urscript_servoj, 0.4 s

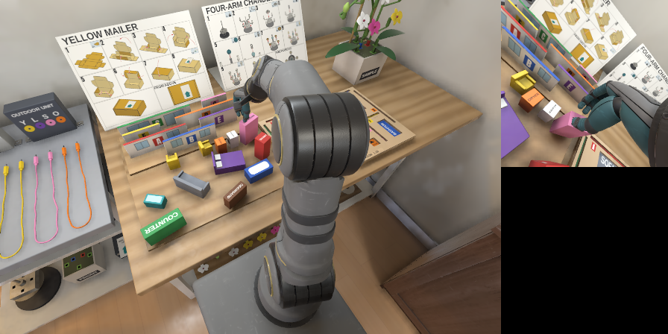R joints 19 10 -3 107 28 33 -42, 506 -120 124, -1 3 -100, 100 0 -1, 17, tips 13 24 104, 18 54 105, 3 54 105. Torso joints 449. Base. Camera 4 123 612, 53 -28 -80, -48 -88 0
servoj([0.3341, 0.1682, -0.0580, 1.8695, 0.4974, 0.5741, -0.7250])
rq_move(200)
set_thumb([0.013, 0.024, 0.104])
set_index([0.018, 0.054, 0.105])
set_middle([0.003, 0.054, 0.105])
set_torso([0.449])
set_base([0.000, 0.000, 0.0000])

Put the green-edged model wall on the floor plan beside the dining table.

servoj([0.0552, 0.3379, -0.0752, 1.6447, 0.2205, 0.5374, -0.2644])
set_thumb([0.013, 0.024, 0.105])
set_index([0.018, 0.054, 0.106])
set_base([0.000, 0.000, -0.0003])
